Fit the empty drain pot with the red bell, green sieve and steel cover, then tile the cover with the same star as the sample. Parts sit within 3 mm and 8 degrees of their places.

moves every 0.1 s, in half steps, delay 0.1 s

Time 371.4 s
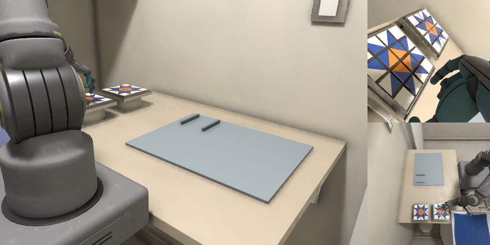C522 R422560455500600500561500579041t513504599i512578601m505537558e433472372

R510450422t501489502i501508500
R510476435t500494499
R508494451m500500501
R505502472
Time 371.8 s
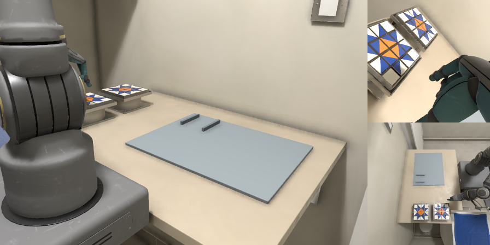C522 R424552443500600500561500579058t513490603i513585605m505536562e441467360

hold
hold
hold
hold
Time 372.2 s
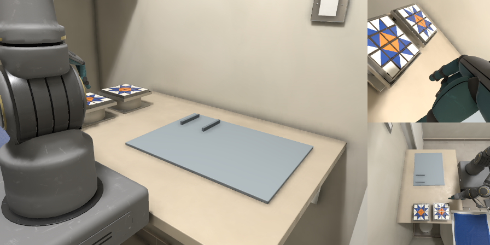C522 R424552440500600500561500579058t513490603i513585605m505536562e443467357

hold
hold
hold
hold
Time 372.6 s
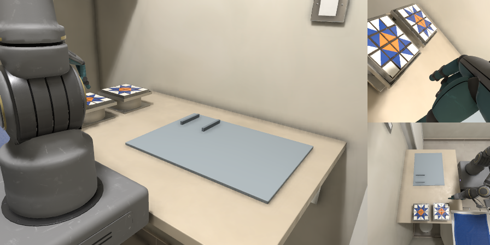C522 R424552441500600500561500579059t513490603i513585605m505536562e442467358

hold
